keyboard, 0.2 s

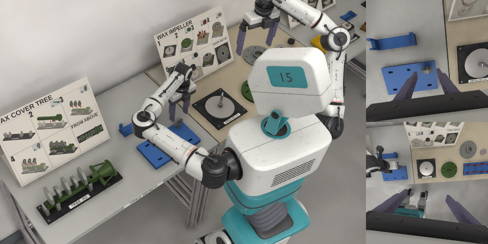R 360 1165 1372, 0 100 0, 89 0 46, 128. L 91 1523 1318, 0 100 0, 76 0 65, 64. Base. Camera 1631, 6 77 64, 100 -7 0

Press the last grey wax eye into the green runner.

L> d1 f2
